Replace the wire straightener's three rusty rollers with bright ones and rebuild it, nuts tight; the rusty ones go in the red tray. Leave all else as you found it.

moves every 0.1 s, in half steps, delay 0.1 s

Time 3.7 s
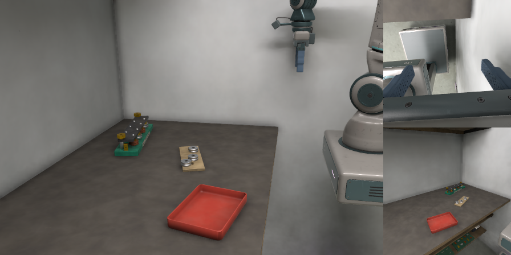C518 R595550568499600500523500597110e639461498

hold
R500496500
R500482500e500482500
R500466500e500464500
R500450500e500452500
R500444500e503454499
R500444500e503456499
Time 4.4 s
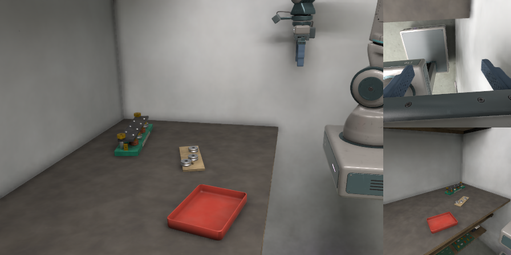C518 R595543568499600500523500597110e639455498

R500456500e500456500
R500458500e498456499
R500458500e500456500
R500458500e499456502
R500470500e495456504
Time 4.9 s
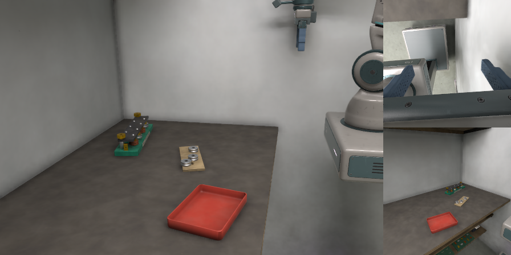C518 R595531568499600500523500597110e640444498

hold
hold
hold
hold
hold
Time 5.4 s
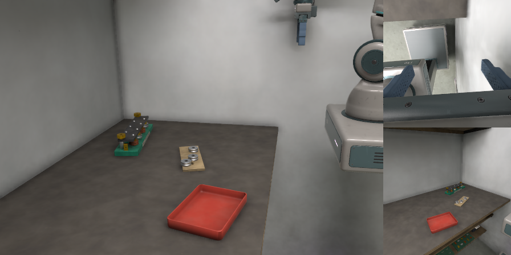C518 R595527568500600500523501597110e639438498

R498500499
R487506495
R471514492501502503500
R444528483504504506500
R421540474504506509500
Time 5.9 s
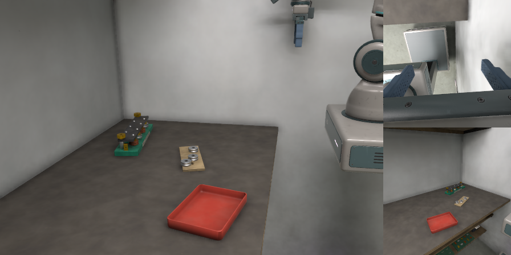C518 R591529567498600500524500597110e638438499

R406546468504506509500
R402548468504506509500
R402548468504506511500
R402548468504506511500
R402548468504506511500
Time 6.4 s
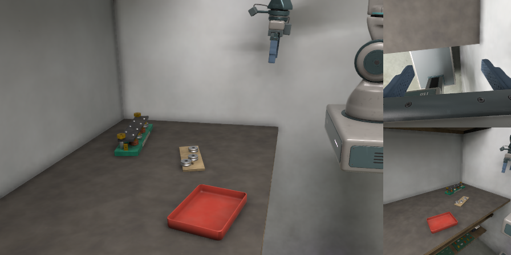C518 R568541560491599504529499596110e629438504

R401548470504506511500
R402548468504506511500
R402548468504508511500
R400548467503508513500
R400548467503506513500
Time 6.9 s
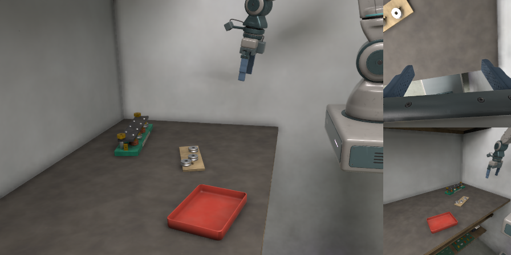C518 R543554552483598508535498594110e613440510

R402548468504506511500
R402548468504506511500
R404546469504506511500
R411542473504506511500
R430534478503504508500
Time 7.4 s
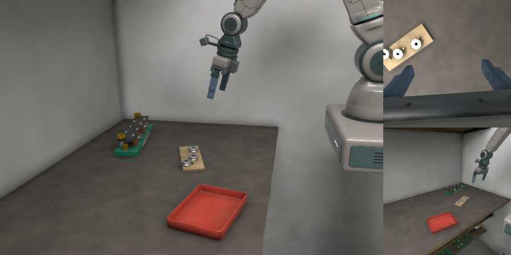C518 R518566544475596512541499591110e593447512

R455522486501502507500
R479510494
hold
R500500500500500500500
hold
hold
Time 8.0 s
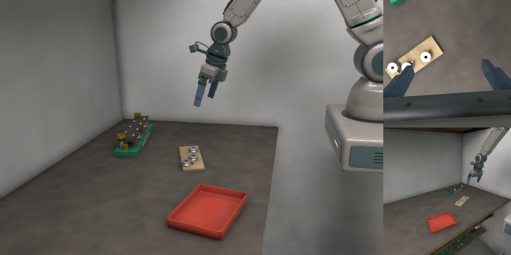C518 R510570541472595513542500591110e584451511

hold
B501500500
B508500500
B522500500
B539500500
B552500499
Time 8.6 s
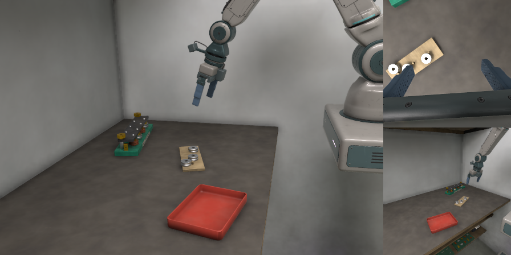C518 R508569542472595513542500591110e581451512

B559500499
B561500499
B557500499
B548500499
B535500500
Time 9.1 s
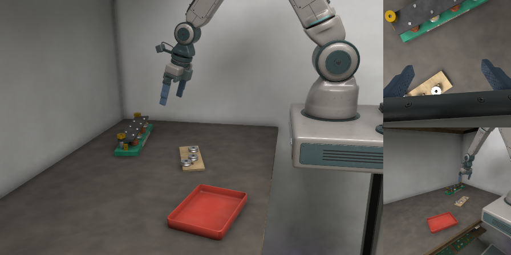C518 R479570548472595513542500591110e553451518

B519500500
hold
hold
hold
hold
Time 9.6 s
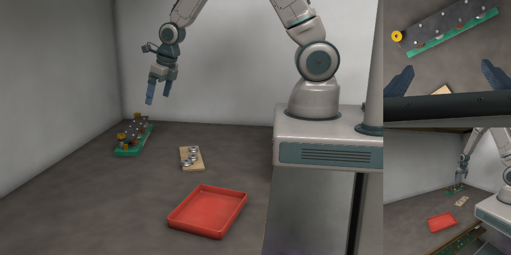C518 R470570551472595513542500591110e544451520

hold
hold
R494502495496516500460
R481506488488534501460
R466510478479564501460
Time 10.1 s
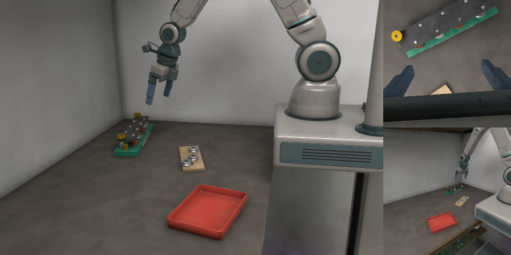C518 R470570551472595513545501589098e543451520

R456514471472588502470
R448516465470604501500
R447516464471608499500
R447516464474610498500
R447516464476612499500
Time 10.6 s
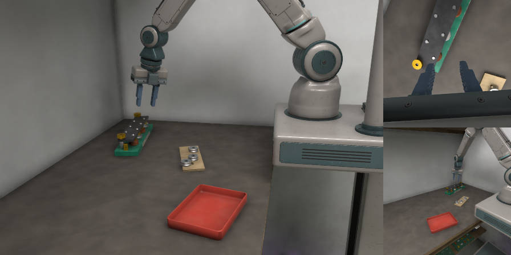C518 R459573543481598509593515532040e531459511

R447516464479612498500
R446518466479612496500
R451522468483612494500
R456526471486612493500
R469534477488612492500
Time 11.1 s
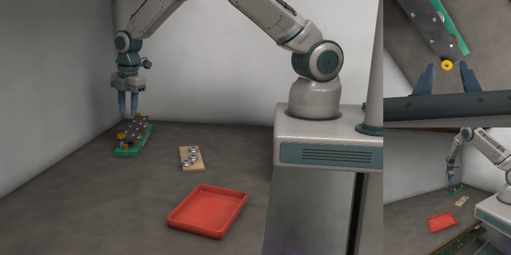C518 R445578534491600504578509438040e517473498

R480542486490606493500
R492540494494582495500
R499530497497556496500
R502514501499528497500
hold
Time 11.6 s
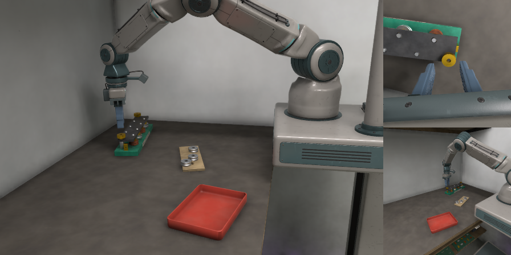C518 R441587531500600500511500401040e509487493

R500500500
hold
hold
hold
R497520496
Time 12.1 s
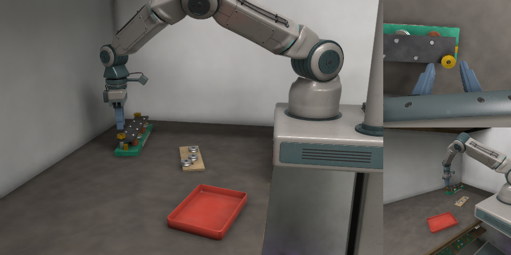C518 R441587531500600500507500400040e509488493

R496538495
R496546495
R498536499
R500518500
hold
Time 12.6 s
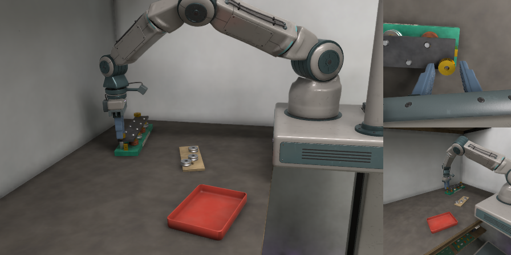C518 R440596530500600500507500400040e506492493

R500500500
R502500501500500500460
hold
R500500500
hold
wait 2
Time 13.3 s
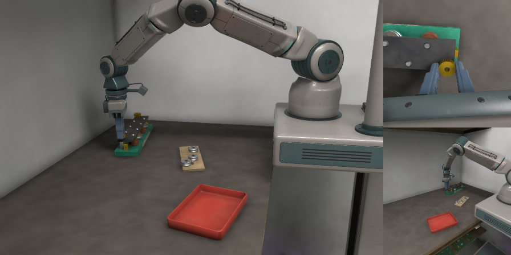C518 R440596530500600500507500400026e506493493

R500500500500454500500
R500500500500408500500
R500500500500382500500
R500500500500380500500
R500500500498380499500
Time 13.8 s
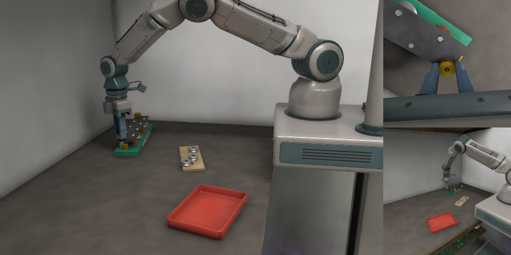C518 R440596530500600500563500423026e507490497

R500500500498380499500
R500500500498382499500
R499500502499382497500
R499500502499380497500
R497500501501380498500
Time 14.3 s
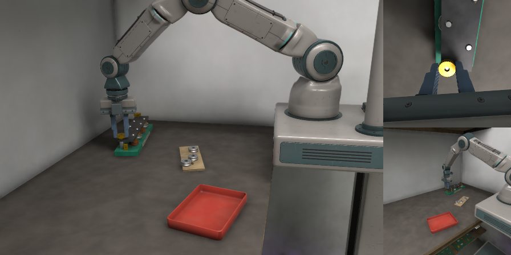C518 R441596530499600500599501516026e508486506

R497500501501380498500
R497500501501380498500
R497500501501380498500
R497500501501380498500
R497500501501380498500
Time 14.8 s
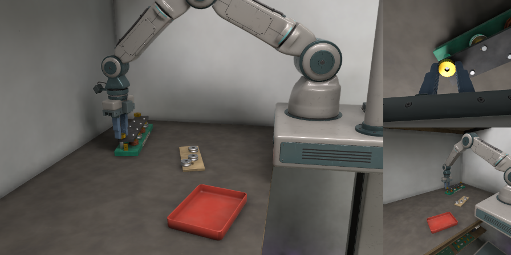C518 R441596530499600499536501593026e510484517

R496500500503380499500
R496500500503382499500
R496500500503382499500
R496500500503380499500
R496500498503380499500
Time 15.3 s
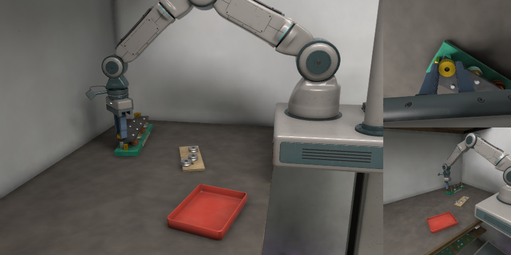C518 R441596530500600499437501578026e511484527

R496500498502380501500
R496500498502380501500
R496500498502380501500
R496500498502380501500
R497500496500380500500
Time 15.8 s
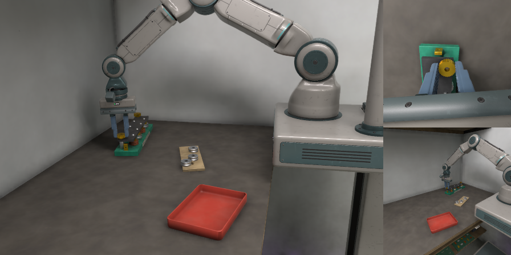C518 R441596530501600500401501484026e512486536

R499500497500380500500
R499500497500382500500
R499500497500388500500
R499500497500426500500
hold
